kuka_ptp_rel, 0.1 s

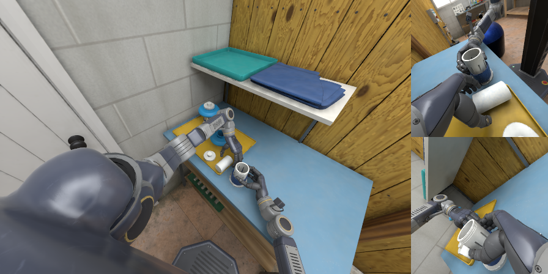R joints -79 -6 54 83 108 -23 -19, 465 72 72, 10 99 -9, 99 -10 0, 53, tips 16 12 124, 21 80 125, 4 81 125, -11 85 121, -27 80 109. L joints 16 61 -46 30 74 -105 -92, 520 166 36, -28 8 -96, 27 96 0, 70, tips 15 -4 125, 21 -89 125, 4 -89 125, -13 -89 122, -27 -89 109. Torso joints 605. Base. Camera 102 43 648, 59 37 -72, 53 -85 0

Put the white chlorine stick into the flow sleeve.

R: GRIP(38.0)
L: GRIP(52.8)
L: SET_thumb({thumb_x 0.0, thumb_y -8.0, thumb_z 0.0})
L: SET_index({index_x 0.0, index_y 8.0, index_z 0.0})
L: SET_middle({middle_x 0.0, middle_y 8.0, middle_z 0.0})
L: SET_ring({ring_x 0.0, ring_y 8.0, ring_z 0.0})
L: SET_little({little_x 0.0, little_y 7.0, little_z 0.0})
